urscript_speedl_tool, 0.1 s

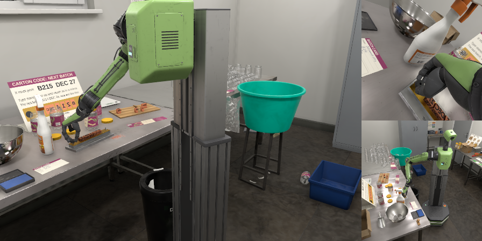R -520 559 1334, -2 100 2, -99 -3 15, 16, tips 15 30 124, 24 61 126, 6 62 125, -10 43 56. Base. Camera 614, 0 33 94, 100 1 0

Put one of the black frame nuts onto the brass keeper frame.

speedl(in_tool([0.000, -0.004, 0.012, -0.01, 0.01, -0.05]), a=5)
rq_move(251)
set_thumb([0.000, 0.000, 0.000])
set_index([0.000, 0.000, 0.000])
set_middle([0.000, 0.000, 0.000])
set_ring([0.000, 0.000, 0.000])
set_base([0.000, 0.000, 0.00])
